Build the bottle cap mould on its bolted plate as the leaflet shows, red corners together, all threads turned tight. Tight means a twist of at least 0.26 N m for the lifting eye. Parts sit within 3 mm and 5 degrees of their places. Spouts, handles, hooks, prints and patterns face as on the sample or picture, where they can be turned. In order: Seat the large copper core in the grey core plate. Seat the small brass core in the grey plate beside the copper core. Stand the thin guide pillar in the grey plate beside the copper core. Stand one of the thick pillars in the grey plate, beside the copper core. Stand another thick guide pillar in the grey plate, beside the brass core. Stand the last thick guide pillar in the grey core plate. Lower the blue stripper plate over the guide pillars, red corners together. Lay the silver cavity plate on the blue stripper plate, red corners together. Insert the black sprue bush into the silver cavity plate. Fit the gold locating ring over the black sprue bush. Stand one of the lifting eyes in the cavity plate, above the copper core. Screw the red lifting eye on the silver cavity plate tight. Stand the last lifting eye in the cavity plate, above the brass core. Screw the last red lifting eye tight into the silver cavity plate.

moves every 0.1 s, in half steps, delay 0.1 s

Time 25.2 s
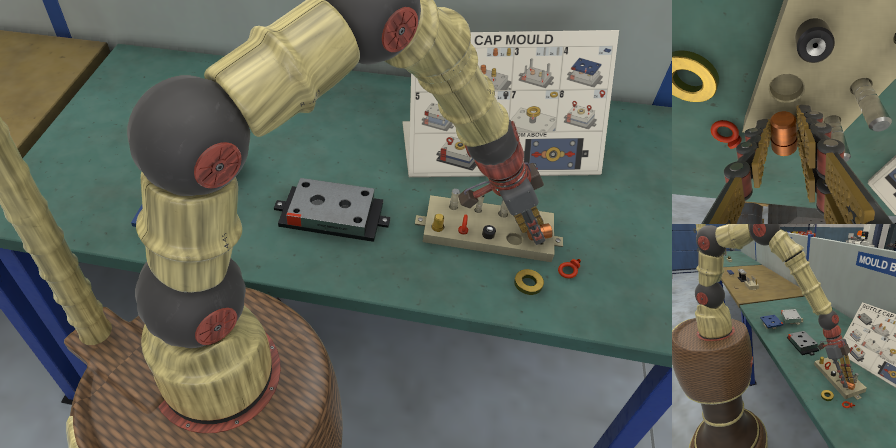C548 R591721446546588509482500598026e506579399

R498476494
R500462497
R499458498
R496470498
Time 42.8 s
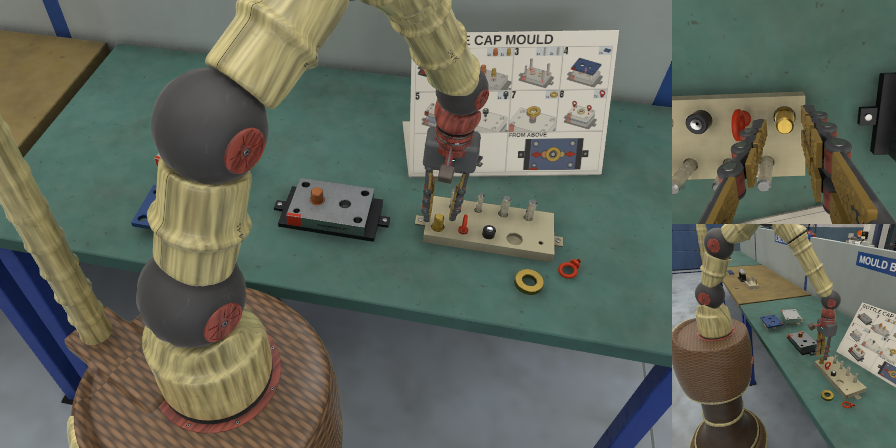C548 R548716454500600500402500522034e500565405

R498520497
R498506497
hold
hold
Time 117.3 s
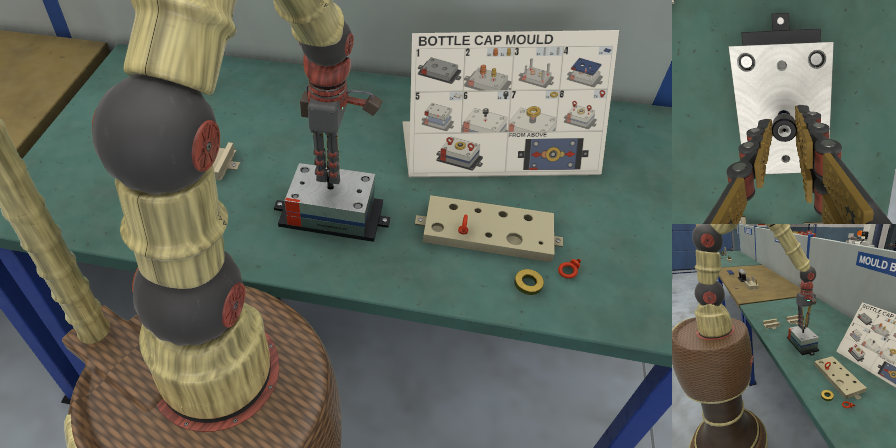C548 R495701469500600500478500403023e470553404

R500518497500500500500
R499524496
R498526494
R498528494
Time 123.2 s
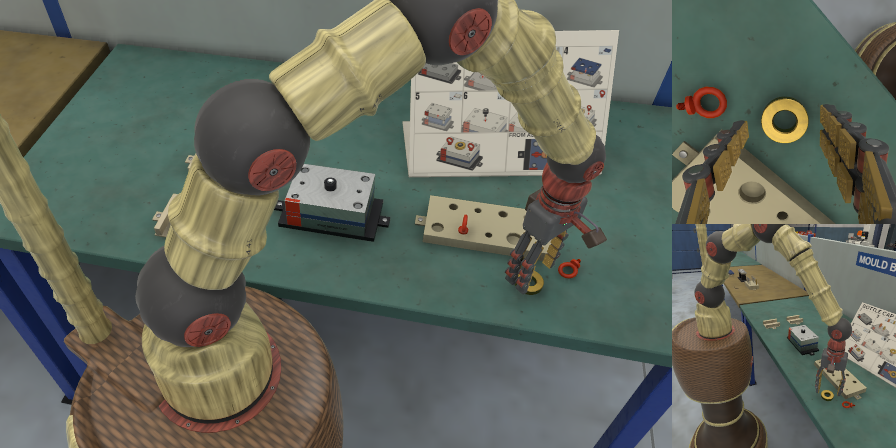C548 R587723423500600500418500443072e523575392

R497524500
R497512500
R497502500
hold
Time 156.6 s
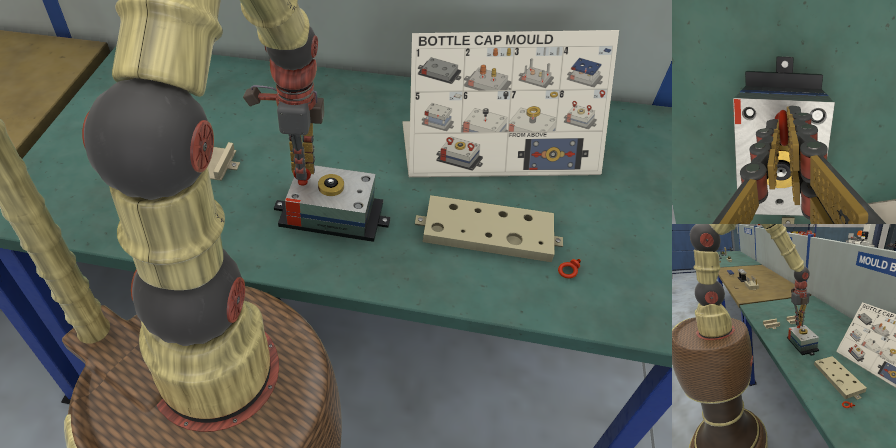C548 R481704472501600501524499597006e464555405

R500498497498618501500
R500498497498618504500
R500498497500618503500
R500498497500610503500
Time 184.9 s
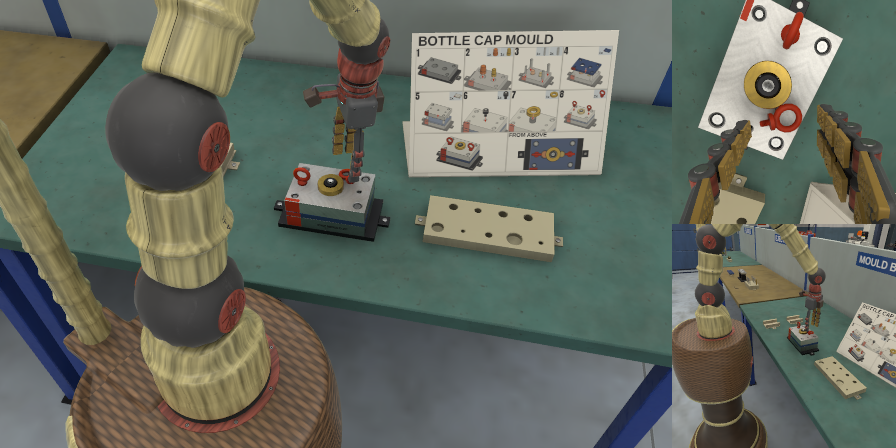C548 R504700474492600506477492597066e476556406

hold
hold
hold
hold
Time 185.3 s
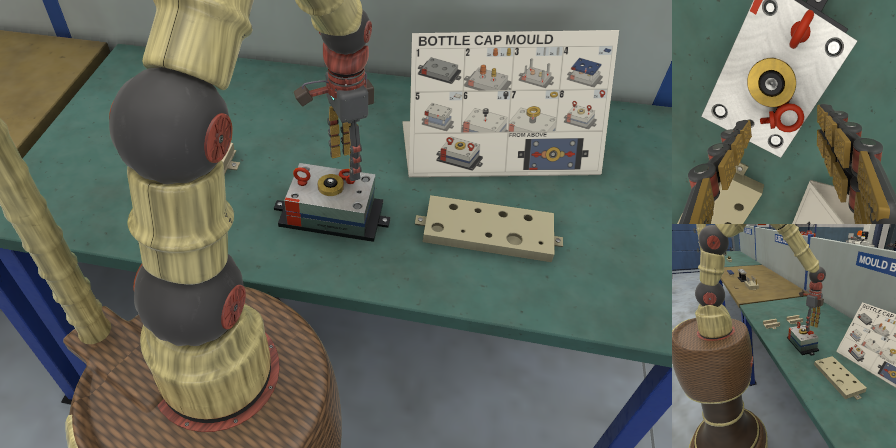C548 R503701475502600496468504595066e474557409

hold
hold
hold
hold
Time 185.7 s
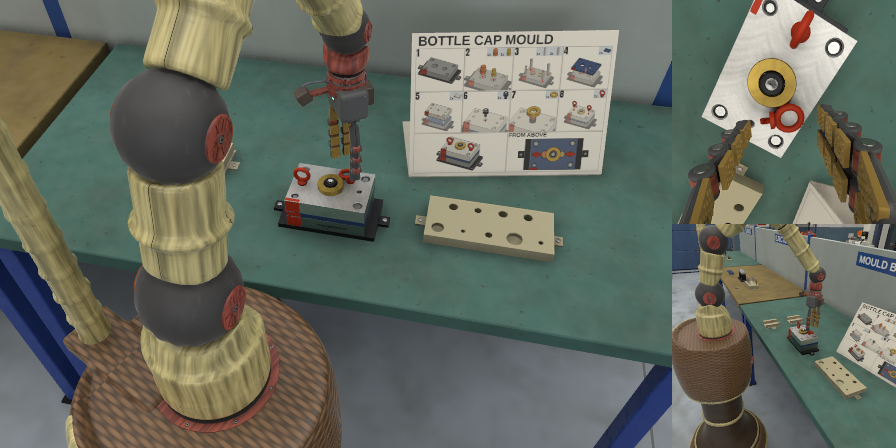C548 R503701475501600496468504595066e474557409

R502508493
R504520492500498500500
R502526493
R502522496500498500500
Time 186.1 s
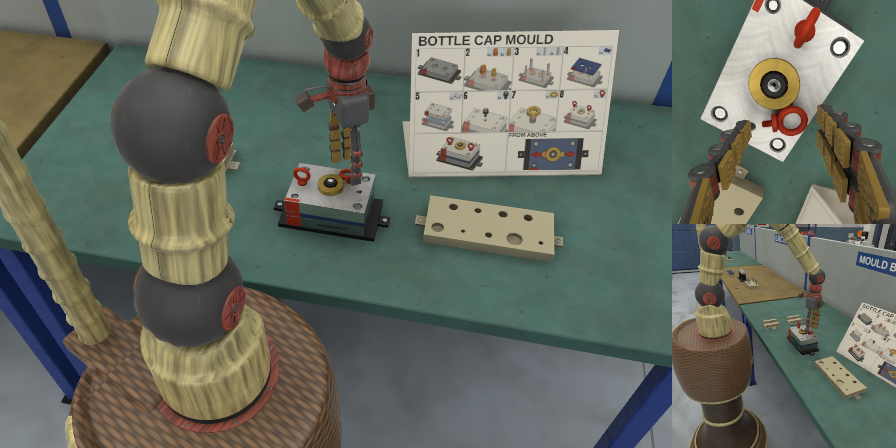C548 R504704474501600496468504595066e475558410

R500520497
R500518497
hold
hold
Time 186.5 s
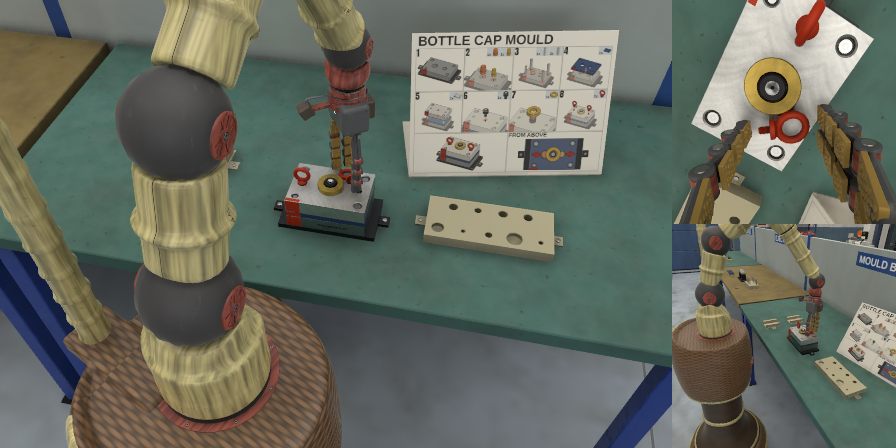C548 R504708475501600496467504594066e476560413

R501500494
hold
R499500496500500500480
hold
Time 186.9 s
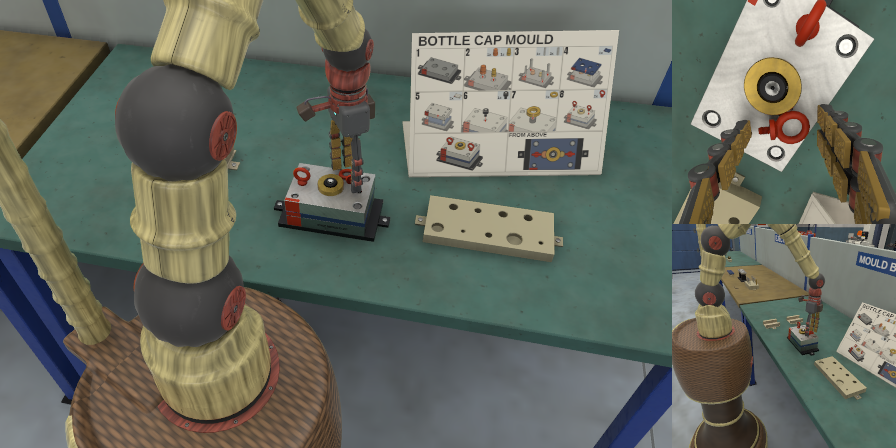C548 R504708475501600497467504594066e476560413

hold
hold
R501500494
hold
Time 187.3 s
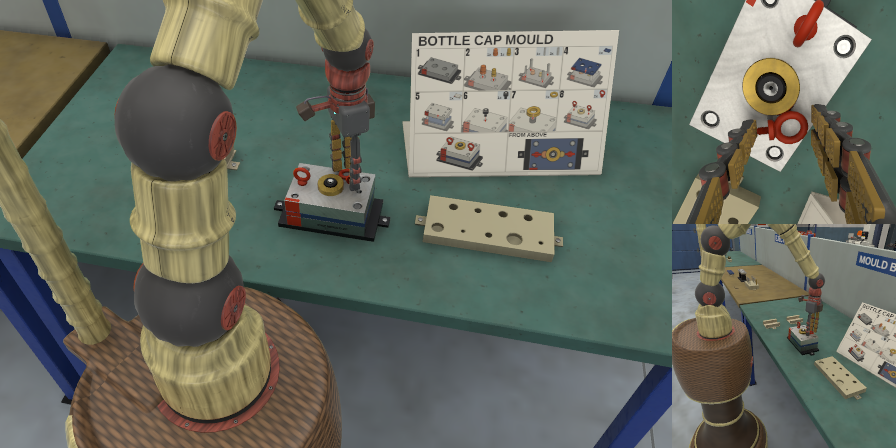C548 R504708475501600497467503594054e476560413

R501498494
R502486496
R505474496497506500500
R506470495500526500500
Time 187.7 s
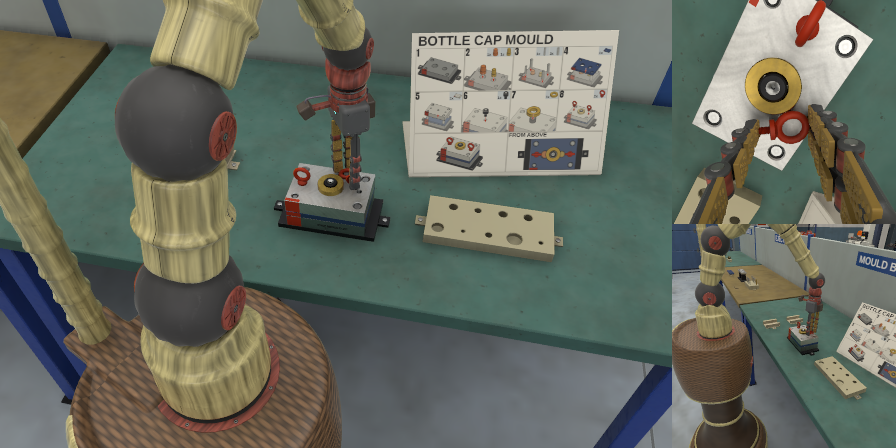C548 R504707475501600496467504594048e476560413

R508478491500548500500
R510488487500564500500
R512494486498572501500
R511498484498574501500
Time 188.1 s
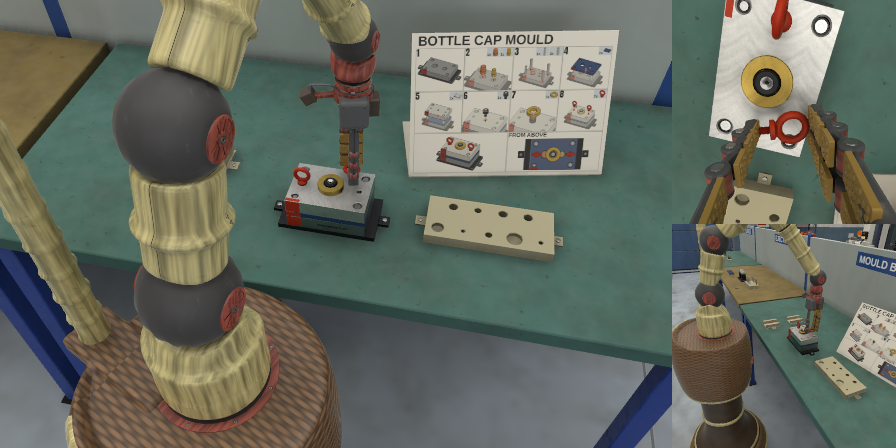C548 R506704473500600496502504600048e476558410

R509498486497574500500
R509496486497574500500
R509496486497574500500
R509496486497574500500
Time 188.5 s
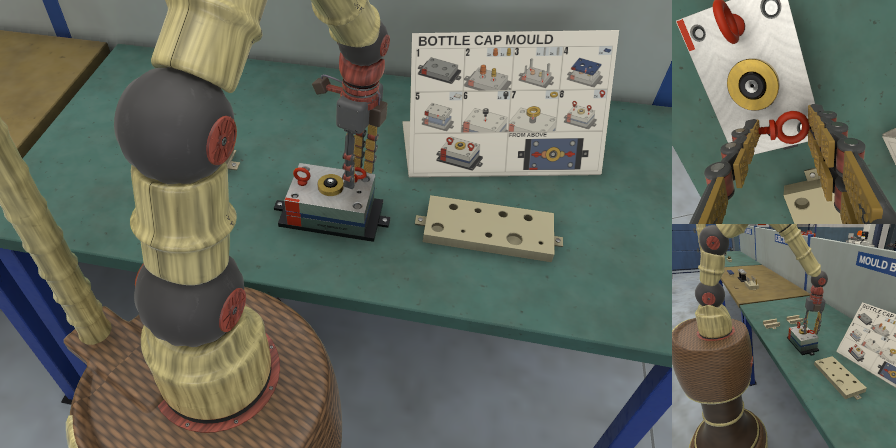C548 R508704471497600495553506585048e478558409

R509498486497574500500
R511498484497576500500
R511498484494576499500
R509496486494574499500
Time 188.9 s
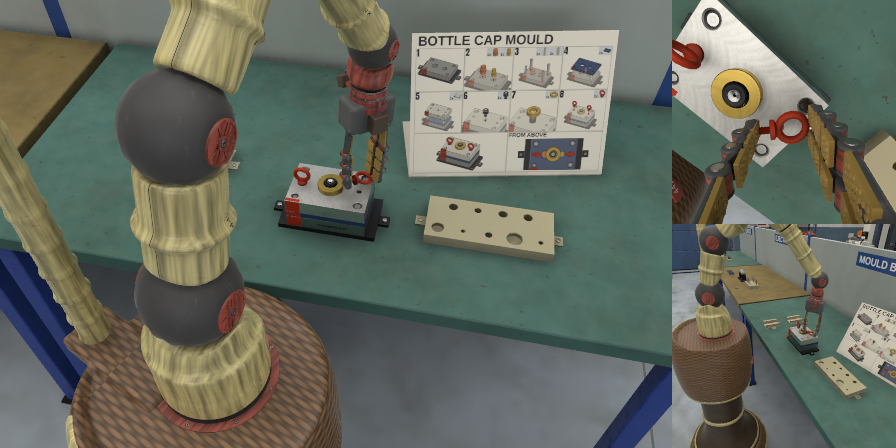C548 R510704468495600495589507545048e479558408

R509498486494574499500
R509498486494572499500
R509500486494568499500
R507508490497548500500
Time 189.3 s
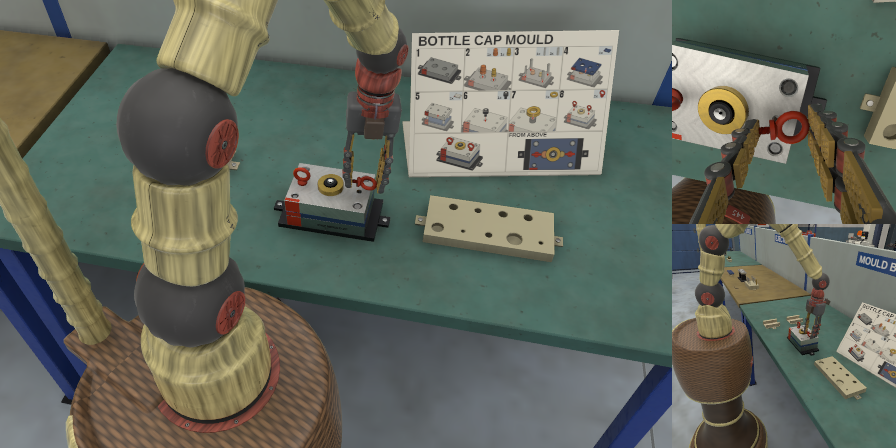C548 R511704466492600495600508495048e481558408

R504514492497526500500
R501512494
R500502497500502500500
hold
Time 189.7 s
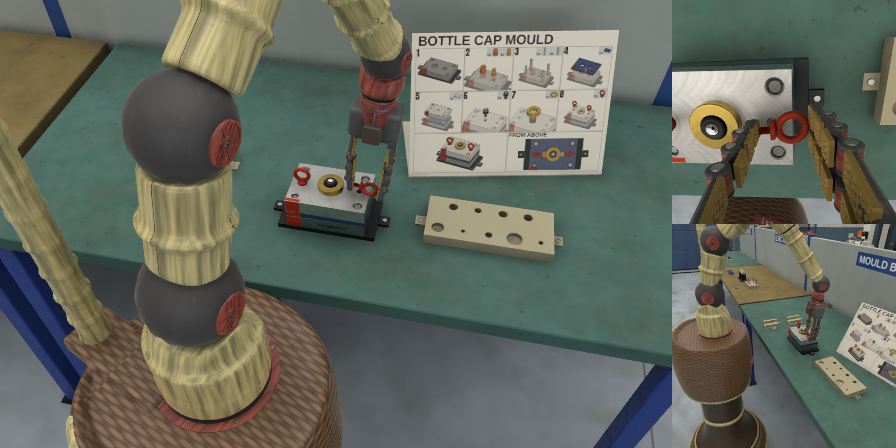C548 R512707465491599494597507477048e483559409

hold
hold
hold
hold
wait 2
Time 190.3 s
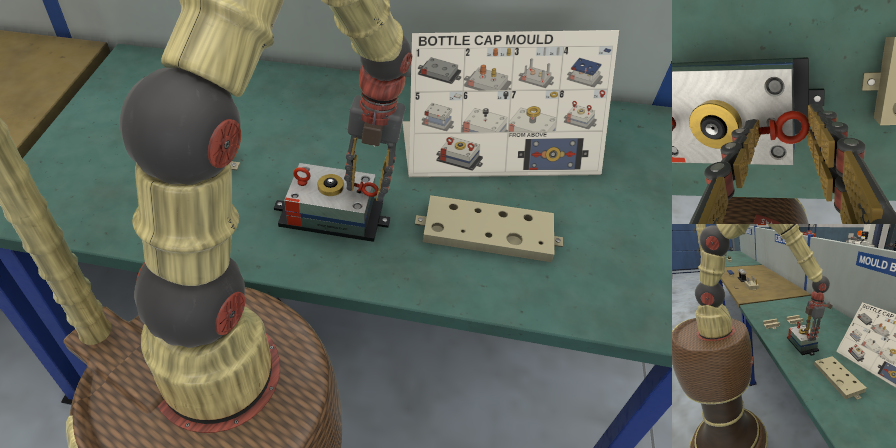C548 R512707465491599495597507477048e483559408

R500500497
R500504497
R500506497
R500504497
hold
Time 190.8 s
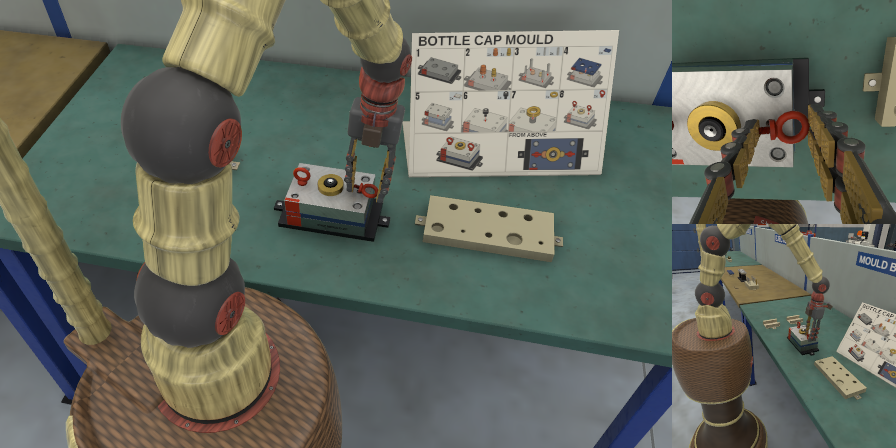C548 R512708465491599495597507477048e483560409

R500498497
hold
hold
R499498498500502500508
hold
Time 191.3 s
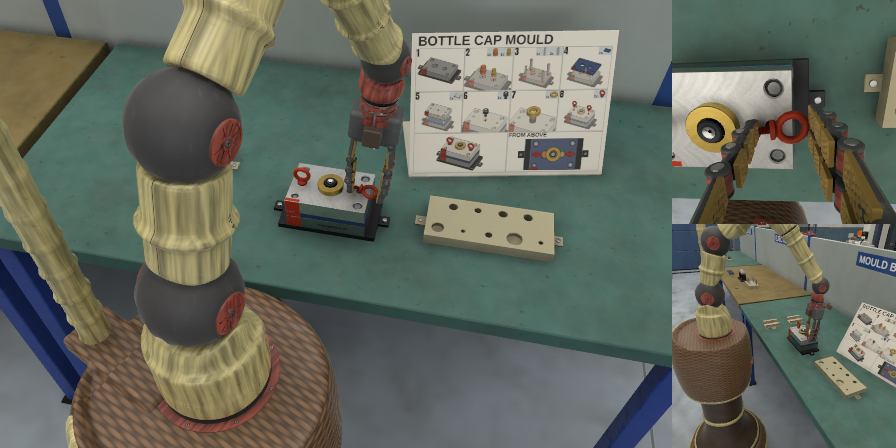C548 R512709465491599495597507477048e483560409

R500498497
hold
hold
R500496497
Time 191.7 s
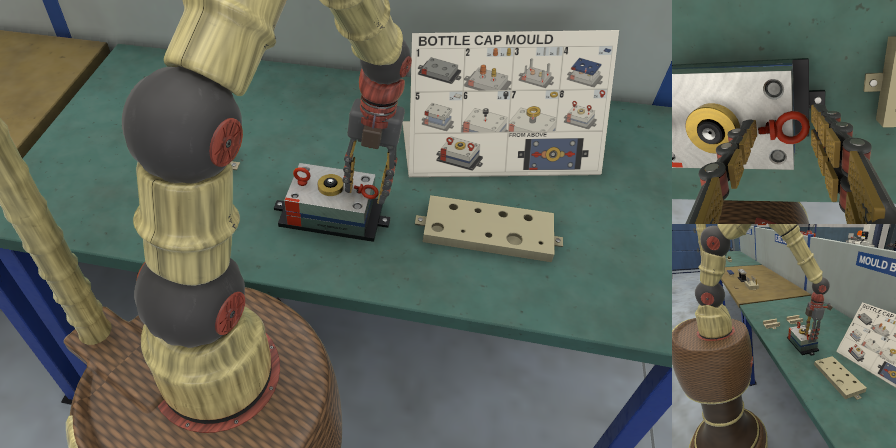C548 R512709465491599495597507476057e483560409

R502488496505500504500
R505474496514502509500
R510470493517502520500
R511476492514502529500
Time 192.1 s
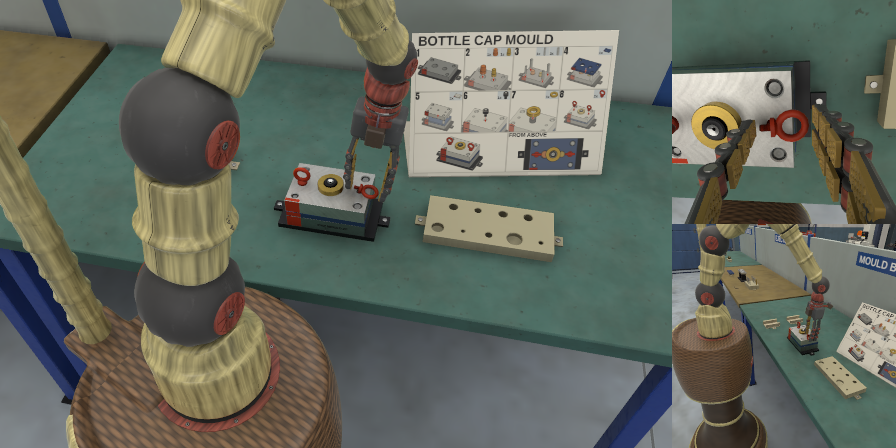C548 R513706465487599501596513476056e484559407

R514486495512502536500
R516490498511500539500
R515492496513500540500
R514494495510500540500
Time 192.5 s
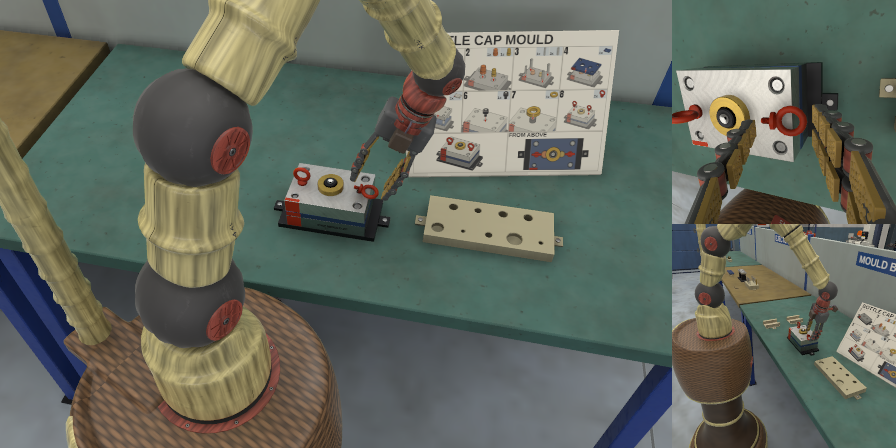C548 R516703464463592509590538478056e492561405

R512498493510500540500
R512500493510500540500
R512504493510500540500
R512504496509500538500
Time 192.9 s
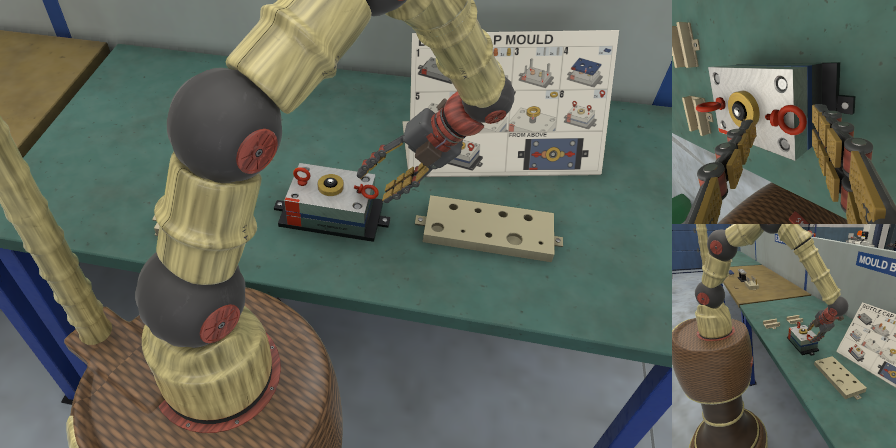C548 R518704463438577515575563481056e507570406

R511506494509500538500
R511506494511500539500
R509506496511500539500
R508508497510500540500
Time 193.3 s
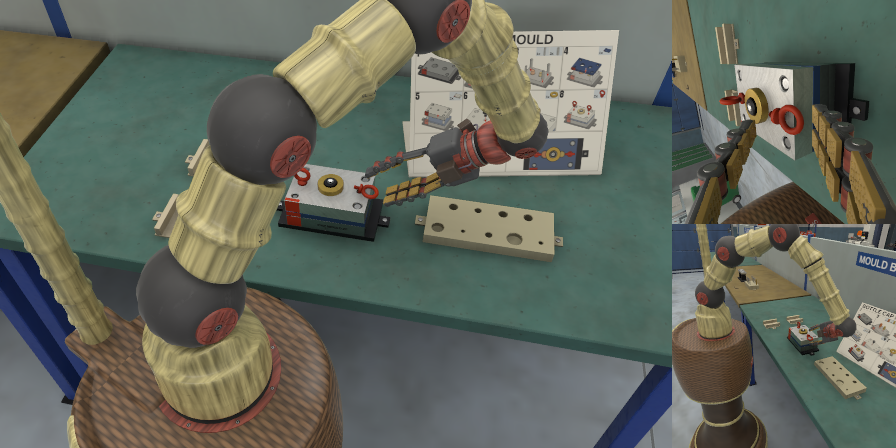C548 R521705462420556520555583487056e521583409

R506510495509500538500
R504512495509502538500
R504510495509502538500
R504508495509500536500
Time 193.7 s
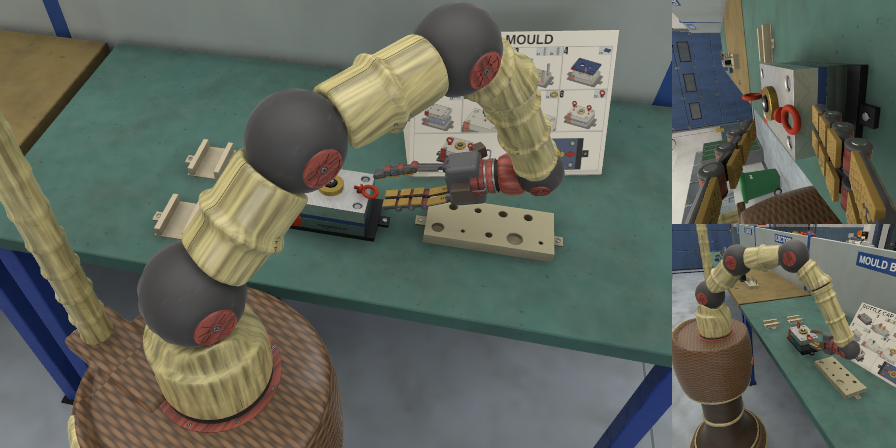C548 R523708462408531523530595492056e532600411

R502506499507500527500
R499502498504500515500
hold
hold
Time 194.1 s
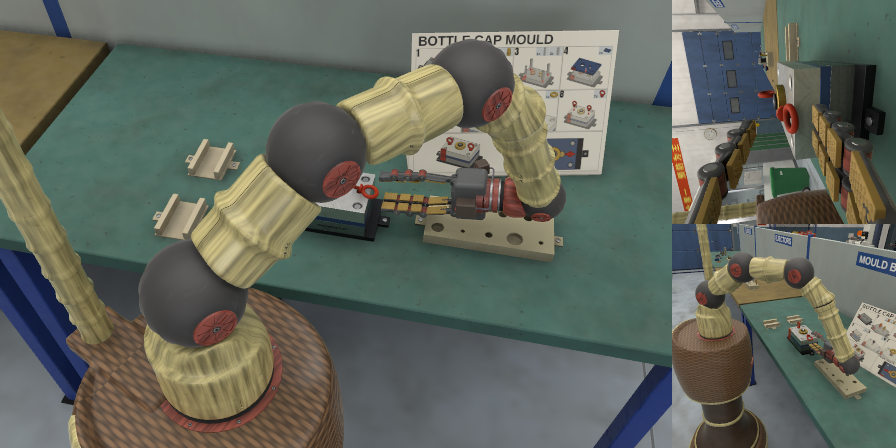C548 R524709461404515524514599497056e538613413

hold
hold
R498498501
R495498504
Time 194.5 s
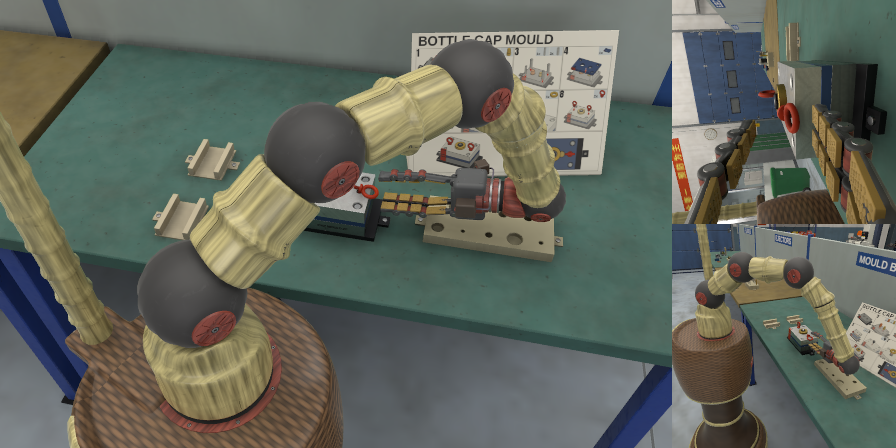C548 R524709461404515524514599497056e538613413

hold
hold
hold
R490498500499500498490
R483498500499502498500
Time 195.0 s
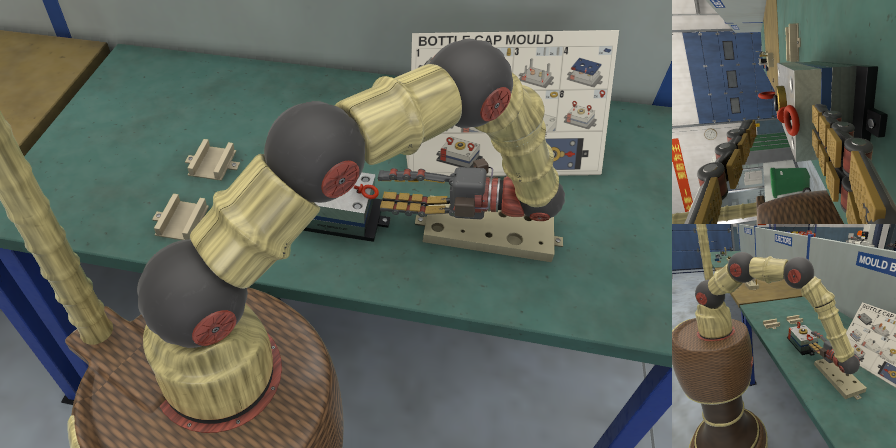C548 R523709462404515524514599497056e538613413

R481498502
R483498500
R483500500
R483500500500502500500
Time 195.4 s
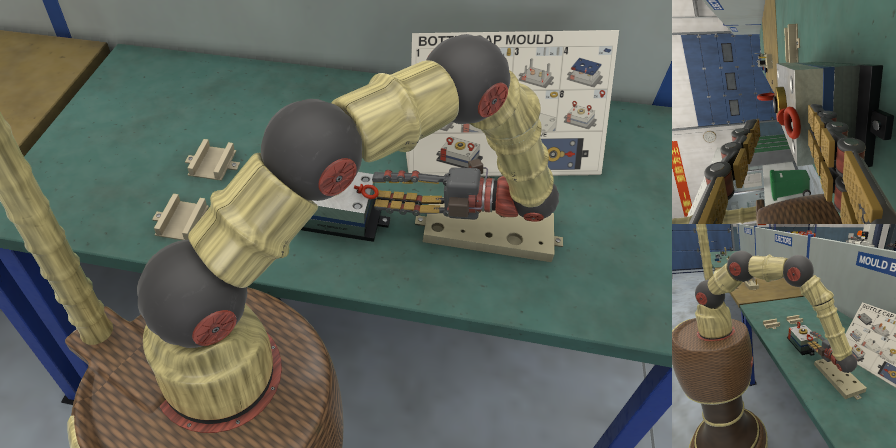C548 R521709462404515525515599496049e537612413

R488498501
hold
hold
hold
